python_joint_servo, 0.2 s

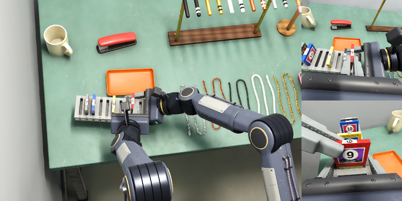R joints -24 71 6 70 63 35 64, 524 264 98, 2 87 -48, 100 -2 0, 77. L joints -44 25 -61 129 137 23 37, 503 250 170, 78 -6 -63, -1 -100 8, 7. Torso joints 500. Camera -76 258 1624, 39 -4 -92, 2 -100 5
right.servo_j([-0.424, 1.243, 0.097, 1.222, 1.091, 0.610, 1.124])
right.gripper.move(0.077)
left.servo_j([-0.772, 0.445, -1.070, 2.252, 2.389, 0.407, 0.653])
left.gripper.move(0.007)
torso.move(0.500)

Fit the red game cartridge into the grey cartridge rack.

right.servo_j([-0.422, 1.244, 0.101, 1.223, 1.093, 0.610, 1.120])
right.gripper.move(0.068)
left.servo_j([-0.755, 0.456, -1.063, 2.247, 2.389, 0.418, 0.658])
left.gripper.move(0.000)
